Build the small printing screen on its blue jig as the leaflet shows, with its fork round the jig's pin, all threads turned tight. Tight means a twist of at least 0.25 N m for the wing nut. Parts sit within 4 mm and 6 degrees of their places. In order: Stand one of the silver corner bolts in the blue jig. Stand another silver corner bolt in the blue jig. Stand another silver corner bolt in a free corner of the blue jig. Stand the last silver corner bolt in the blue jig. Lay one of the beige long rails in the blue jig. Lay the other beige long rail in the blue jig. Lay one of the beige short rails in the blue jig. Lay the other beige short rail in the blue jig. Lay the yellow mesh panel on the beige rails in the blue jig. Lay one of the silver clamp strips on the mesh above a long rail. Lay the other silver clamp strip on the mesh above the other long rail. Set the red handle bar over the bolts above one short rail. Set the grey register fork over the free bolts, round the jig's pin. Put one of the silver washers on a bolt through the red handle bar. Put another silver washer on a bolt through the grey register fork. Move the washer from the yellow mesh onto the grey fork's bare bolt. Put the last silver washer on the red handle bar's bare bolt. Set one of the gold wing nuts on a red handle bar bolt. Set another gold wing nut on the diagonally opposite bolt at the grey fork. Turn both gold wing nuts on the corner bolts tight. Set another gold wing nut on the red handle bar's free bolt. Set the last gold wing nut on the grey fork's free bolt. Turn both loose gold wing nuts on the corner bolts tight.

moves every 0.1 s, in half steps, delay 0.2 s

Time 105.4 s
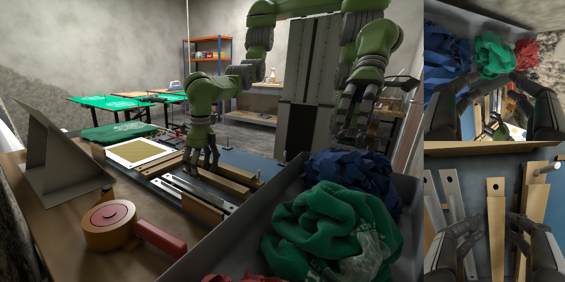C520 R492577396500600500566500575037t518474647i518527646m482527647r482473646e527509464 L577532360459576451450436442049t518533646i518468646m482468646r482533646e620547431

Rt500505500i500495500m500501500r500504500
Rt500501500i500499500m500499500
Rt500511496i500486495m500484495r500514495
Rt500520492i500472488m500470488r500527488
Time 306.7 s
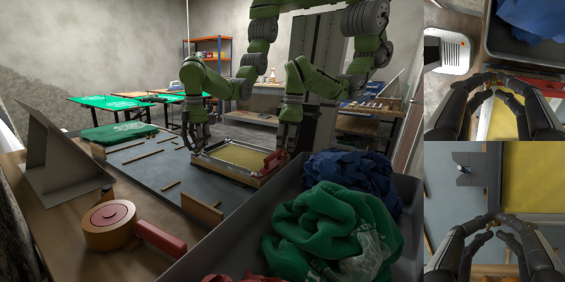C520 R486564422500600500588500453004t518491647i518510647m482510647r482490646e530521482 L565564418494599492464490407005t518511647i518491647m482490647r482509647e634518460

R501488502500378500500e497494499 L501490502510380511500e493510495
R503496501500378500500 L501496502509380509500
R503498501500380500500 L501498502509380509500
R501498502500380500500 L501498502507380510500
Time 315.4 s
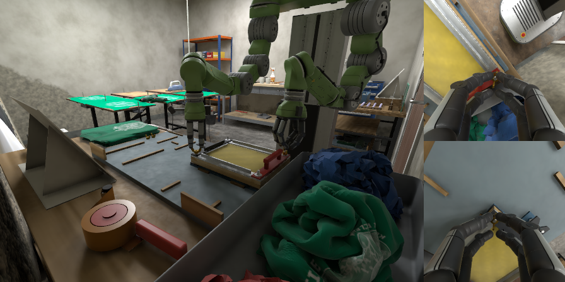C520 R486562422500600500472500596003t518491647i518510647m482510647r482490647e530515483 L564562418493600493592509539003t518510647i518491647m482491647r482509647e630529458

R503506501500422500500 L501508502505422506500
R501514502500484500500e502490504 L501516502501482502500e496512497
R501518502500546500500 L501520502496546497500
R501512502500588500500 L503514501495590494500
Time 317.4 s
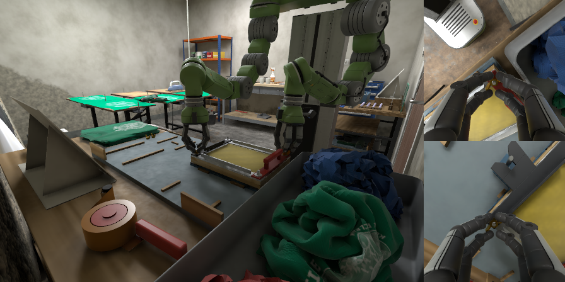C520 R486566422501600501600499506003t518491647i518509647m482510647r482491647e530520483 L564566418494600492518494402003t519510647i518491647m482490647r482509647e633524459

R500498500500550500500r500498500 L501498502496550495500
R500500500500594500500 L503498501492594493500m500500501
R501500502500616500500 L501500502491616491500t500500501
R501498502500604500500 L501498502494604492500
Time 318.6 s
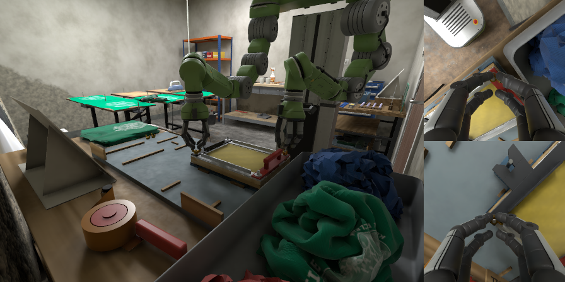C520 R486563422500600501596499529003t518491647i518510647m482510647r482490647e530519482 L564562418494599492540495409003t518509646i518491647m482490646r482509647e632522459

R503500501500380500500 L501498502507380510500
R503498501498380501500 L503500501507382510500
R501498502498380501500 L503500501507382510500
R501498502500380500500 L501498502509380509500
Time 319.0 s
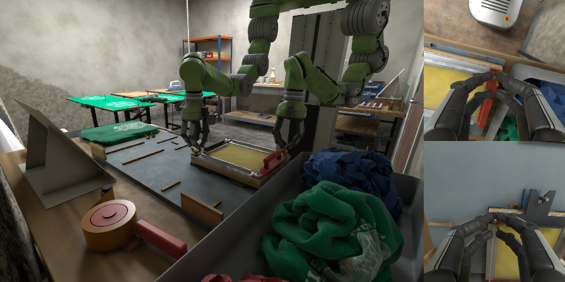C520 R486563422500600501538499593003t518491647i518510647m482510647r482490647e530517483 L564562418494600492596504474003t518509646i518491647m482490646r482509647e631527458

R501498502500380500500 L501498502510380511500
R503498501500382500500 L500500500507384510500
R501502502500396500500e502484504 L501504502506398508500
R501508502500422500500 L501508502505424506500
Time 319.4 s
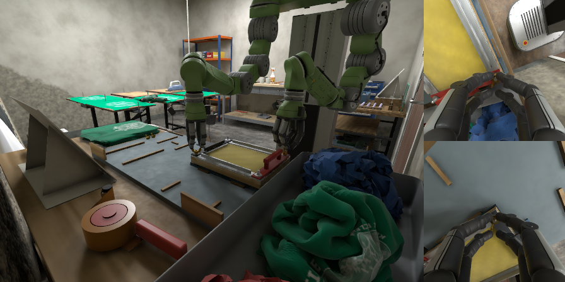C520 R486563422500600500451500587003t518491647i518510647m482510647r482490647e531514483 L564562418493599493580510559003t518509646i518491647m482490646r482509647e630531458

R502514504498484501500 L503516501501484502500
R504516503498546501500 L503520501496544497500
R501510502500588500500 L501514502494588492500
R501504502500612500500 L501504502493612490500
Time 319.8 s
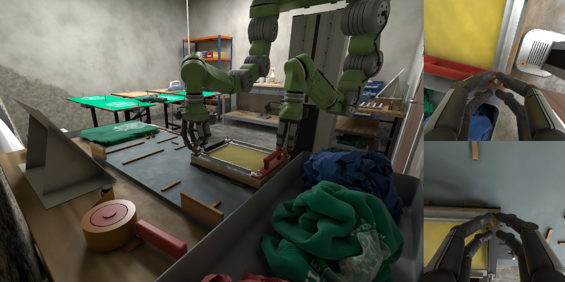C520 R486565422499600500425500566003t518491647i518510647m482510647r482490647e531514484 L564565418493599493556510582003t518509646i518491647m482490646r482509647e630534458

R501504502500622500500 L503502501493620490500
R501502502500622500500 L503502501491620491500t500502501
R501502502500622500500 L501502502491620491500
R501500502500622500500 L501502502491620491500m500500501
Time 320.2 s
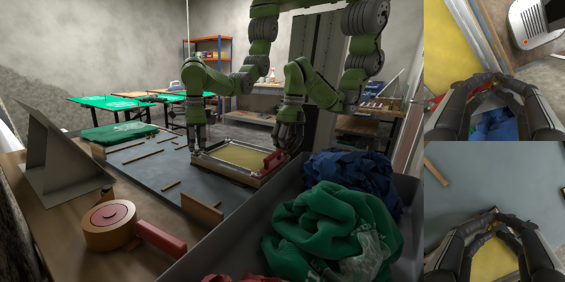C520 R486566422500600500496500600002t518491647i518509646m482510647r482491646e531516483 L564566418493600493599508515001t518508646i518491647m482491646r482509647e631531458

R503500501500622500500 L502500499493620490500t500503501
R501500502500622500500i500501501 L502500499493620490500
R501500502500622500500 L503500501491620491500t500503501
R501500502500622500500r500499501 L501500502491620491500
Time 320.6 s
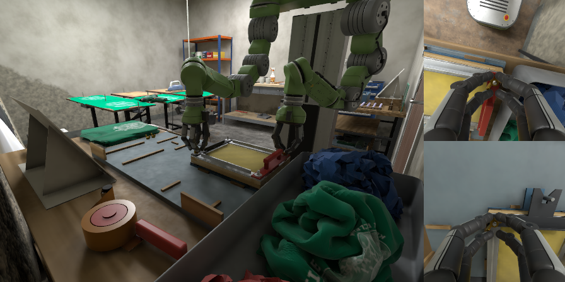C520 R486566422500600500575500566002t518491647i518509646m482510647r482491646e530519483 L564566418494600493574500433002t519509646i518491647m482491647r482509647e632528459

R503500501500620500500 L500500500491620491500m500499500
R503500501500620500500 L502500499491620491500
R501500502499620498500 L503498501491620491500t500502501
R501500502499606498500 L501498502492604493500
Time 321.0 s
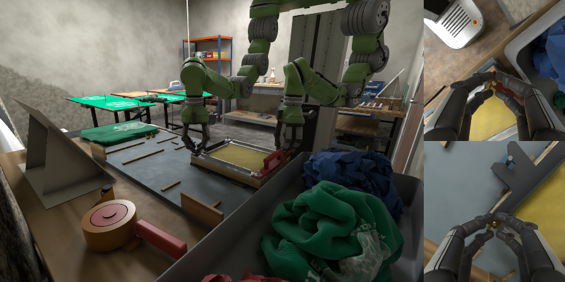C520 R486566422500600500598500482002t518491647i518509647m482510647r482491647e530520483 L564566418494600492494492401003t519509646i518491647m482491647r482509647e633524459

R501494502500522500500 L501492502497522499500
R503486501500432500500 L501484502504434505500
R502482499500388500500 L500480500508390507500t499500500
R501484502500382500500 L501482502509380509500t500499500
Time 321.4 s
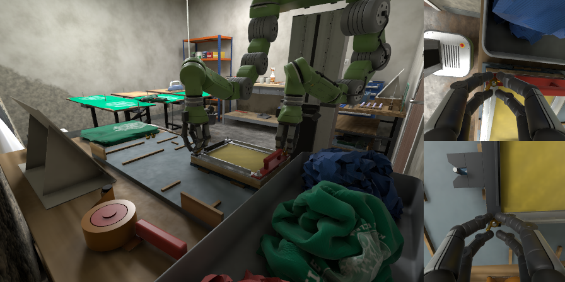C520 R486565422500600500583500445003t518491647i518510647m482510647r482490647e530520483 L564565418494599492455490411005t519511647i518491647m482490647r482509647e633523459

R501488502500380500500 L501488502507380510500t500499499
R501494502500380500500 L503496501507380510500
R501498502500380500500 L501500502507382510500
R503500501500380500500 L501500502509380509500
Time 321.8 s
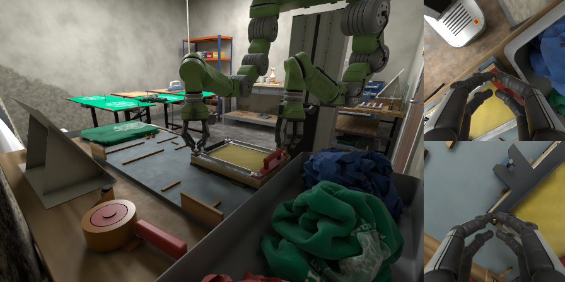C520 R486563422501600500596499529003t518491647i518510647m482510647r482490647e530517482 L564562418494599492541495409004t518510647i518491647m482490647r482509647e631526458

R503498501498380501500 L501498502509380509500
R501498502498380501500 L503498501509382509500
R502498504500380500500 L503500501507382510500
R501498502500380500500 L503500501507380510500
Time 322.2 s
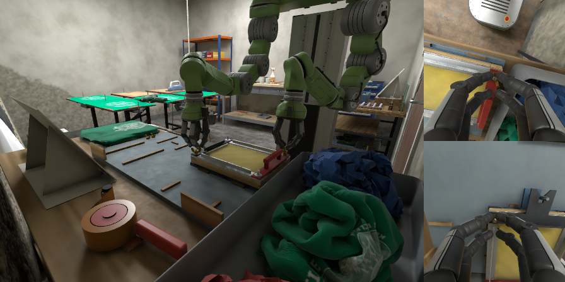C520 R486563422500600500537500593003t518491647i518510647m482510647r482490647e530515483 L564562418494600493597504474004t518510646i518491647m482490647r482509647e630531458

R503498501500380500500 L501500502507382510500
R501498502498382501500 L500500500509384509500
R501502502498396501500 L501502502507398510500
R501508502500422500500 L501508502505422506500
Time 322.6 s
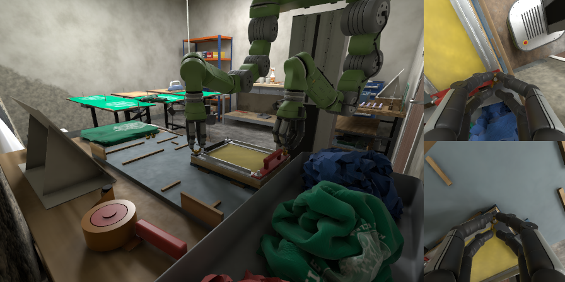C520 R486563422500600500451500587003t518491647i518510647m482510647r482490647e531512484 L564562418493599492581510558004t518510646i518491647m482490647r482509647e629535457

R501514502500482500500 L501516502501482502500
R503518501500544500500 L503520501496544497500
R501510502500584500500 L503514501495584494500
R501504502500600500500 L501506502494600492500
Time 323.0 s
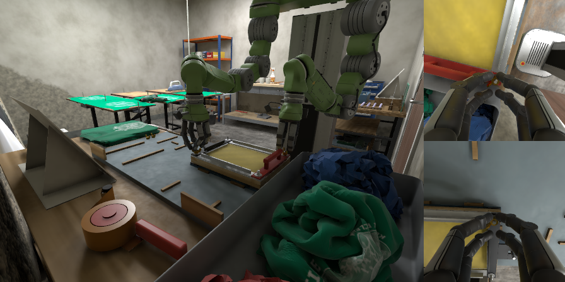C520 R486565422500600500424500566003t518491647i518510647m482510647r482490647e531513484 L564565418493599493556510582004t518510646i518491647m482490647r482509647e629537457

R501502502500606500500r500499500 L501502502493604490500
R503500501500606500500i500500499 L501500502493606490500t500501501
R501500502500606500500 L503500501494606492500
R501500502500606500500 L503500501492606493500
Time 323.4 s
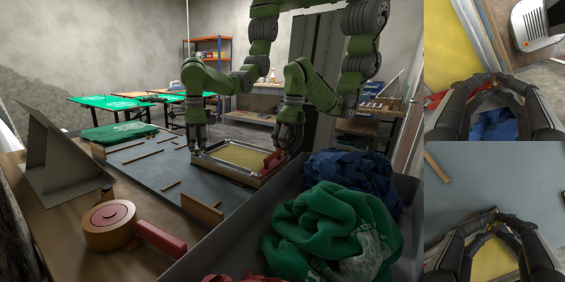C520 R486566422500600500487500599003t518491647i518509647m482510647r482491646e531515484 L564566418494600493597508524002t519509646i518491647m482491647r482509647e629535457

R501500502500606500500 L503500501492606493500
R501500502501594502500r500498501 L501500502494594492500t499502502
R501502502501540502500i500501501 L500502500498538496500
R500504500500484500500r500497501 L502502499501484502500t499503501
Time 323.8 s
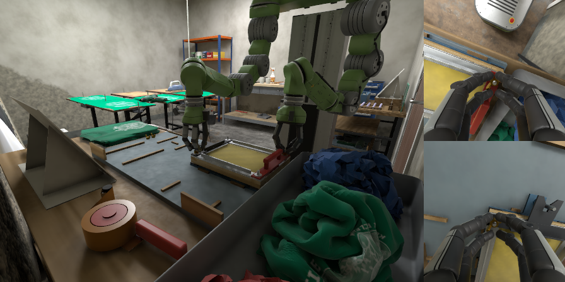C520 R486566422500600500560500580002t518491647i518509646m482510647r482492646e531517483 L564566418494600493586502449002t519508646i518491647m482491647r482509647e630532458

R501504502502474499500 L503504501501472502500
R501502502500488500500 Lt499502500
Rr500500501
Rr500501500 Lt500499500
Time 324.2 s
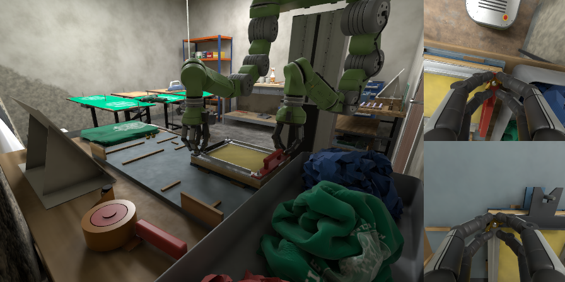C520 R486567422500600501560499580004t518491647i518510647m482510647r482490647e531517483 L564567418494600493587502451004t518511647i518491647m482490647r482509647e631533458

Ri500499500
Lt501499499
R500498500500502500500 L500498500500504500500
R503498501500520500500 L501500502497520499500
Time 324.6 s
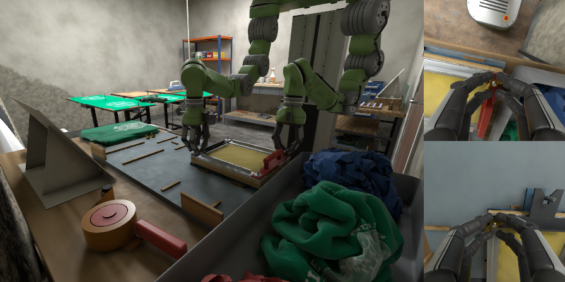C520 R486567422500600500559500581003t518491647i518510647m482510647r482490647e531517484 L564567418494600493587502451004t518510647i518491647m482490647r482509647e631533458

R504498503500538500500 L501500502496538497500
R504500503500546500500 L501498502496546497500
R501498502500548500500i500501500 L501498502498548496500
R501498502500550500500i500502500 L501498502498548496500t499501501
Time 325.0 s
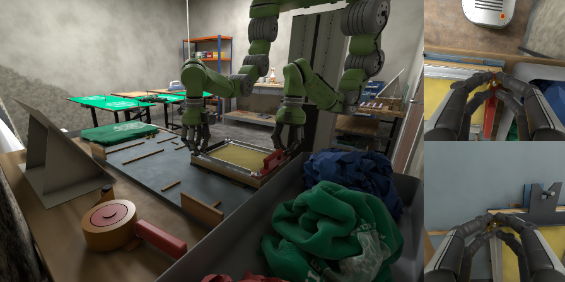C520 R486567422500600500573500568001t518491647i518508646m482510647r482491647e531518483 L564567418494600492576500436002t519509646i518491647m482491647r482509647e631532458

R501500502500550500500 L501500502496548495500t498501501m500499500
R502498504500548500500i500502501 L501498502496548495500
R503498501500548500500i500503501 L501498502496548497500
R502500499500550500500i500502501m500497499 L501500502496548497500
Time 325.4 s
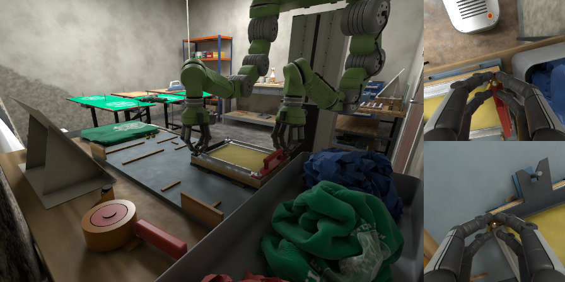C520 R486567422500600500592500538002t518491647i518509646m482512647r482491647e531519483 L564567418494600492549496413003t519510647i518491647m482491646r482509647e631531458

R501500497499548498500i500500499m500495498r500501499 L501500502496546497500
R502500499500490500500i500499500m500493498 L502500499501490502500
R501500497i500499500m500490497r500503499 Lm500497501
Rm500494498r500503499
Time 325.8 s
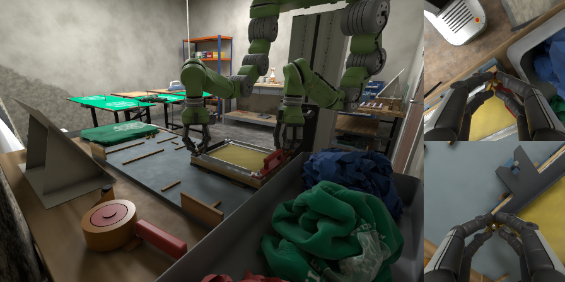C520 R486567423501600501599499510003t518491647i518510647m482516648r482488647e530519483 L564567419494599492521493402003t518510647i518491647m482492646r482509647e632530459

Rm500499500r500501500 Lm500499500
Rm500502501 Lt500501500m500501500
R502496504498504501500 L501498502499504498500t501501500
R500496500498522501500 L503498501498522496500
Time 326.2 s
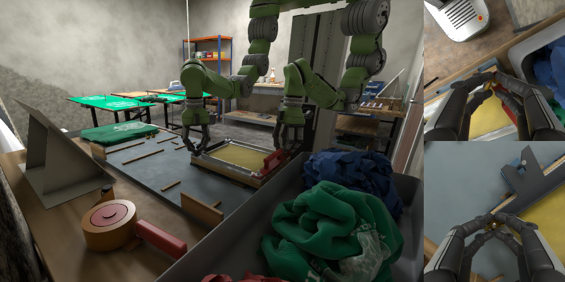C520 R486567422500600501598500522003t518491647i518510647m482508646r482491646e531519483 L564567418493599492533495406003t518509647i518491647m482490647r482509647e632531459

R500498500498540501500 L504496500496540497500
R502498499498548501500 L505496502496546497500
R503500501498548501500 L504498503496546497500
R504498503500542500500 L505498502496540497500m500499500
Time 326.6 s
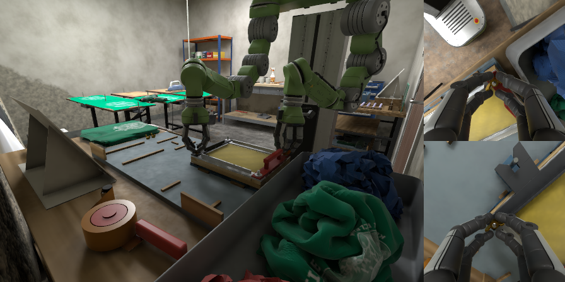C520 R486567422500600500600500502003t518491647i518509647m482509647r482491646e531520484 L564566418494599492514493401002t519509646i518491647m482491647r482509647e632529459

R504498503500534500500 L505498502496534497500t498502501m500498500
R502498504500530500500r500498501 L505498502498532496500
R504498503500528500500i500502500r500497501 L505498502499530498500m500497501
R504498503500522500500r500496501 L504498500499522498500t497502501
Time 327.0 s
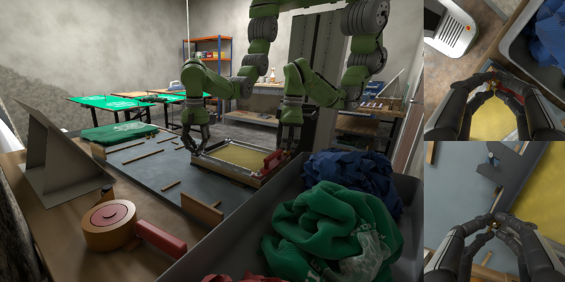C520 R486567422500600500596500473002t518491647i518508646m482509647r482493646e531520484 L564566418494599491487491401002t520508646i518491647m482493646r482509647e632528459

R504498503500516500500 L504498500497516499500m500496501
R502498504500512500500i500503501r500495502 L505498502497514499500t497503501m500496501
R504496503500512500500 L505498502500512500500t497503501m500495501
R504498503500512500500r500494502 L504498500500512500500
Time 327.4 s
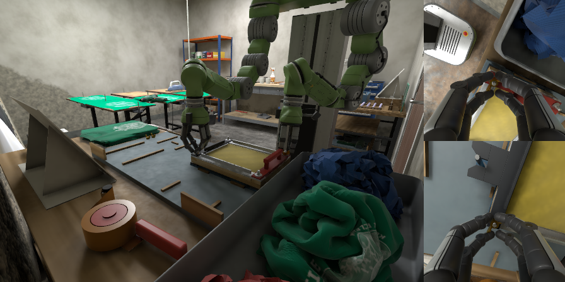C520 R486567422499600500592500461001t518491647i518508646m482509647r482493646e531520483 L564566418494599491473490404002t520508647i518491647m482492646r482509647e633528459

R504498503500512500500i500504501 L504498500499512498500t496503501
R502498504500512500500r500494502 L503498501497512499500m500494502
R502498504500512500500r500493502 L503498501497514499500
R504498503500512500500 L504498503500514500500t497504500
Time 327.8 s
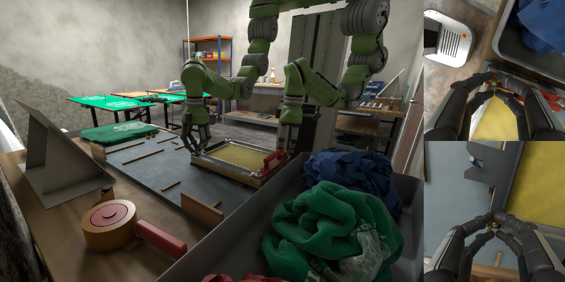C520 R486567422499600500589500454001t518491647i518508646m482509647r482492646e531520483 L564566418494599492467490406002t519509647i518491647m482492646r482509647e633528459

R503498501500514500500i500505502 L504498503500512500500m500494502
R502498504500514500500r500492503 L503498501497512499500
R502498504500512500500i500506502 L503498501497514499500m500493503
R502498504500512500500 L503496501499514498500t497503501
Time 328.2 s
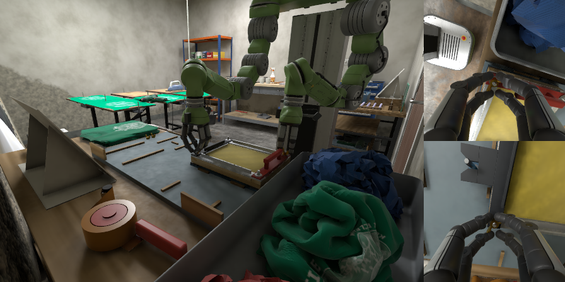C520 R486567422499600500585501448001t518491647i518508646m482509647r482492646e531521483 L565567418493599492460490409003t518510646i518491647m482492646r482509647e633528459

R502498504500514500500i500506502r500492503 L503498501499512498500m500492503
R501498502500498500500r500491503 L501500502500498500500
Lt497504502m500491503
Ri500506502r500491502
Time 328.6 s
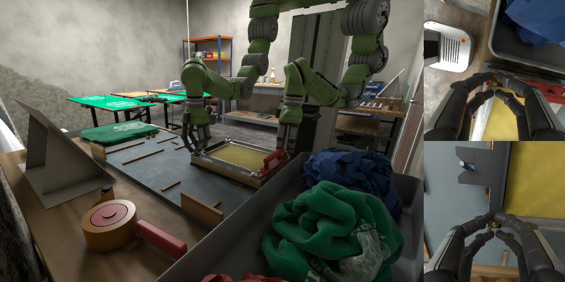C520 R486567422499600500582500443002t518491647i518508646m482509647r482492646e531521483 L565566418494599492455490411002t518509646i518491647m482492646r482509647e633527459

hold
hold
R502498504500512500500 Lm500491503
R502498504499520498500
R502498504499516498500 Lm500491502
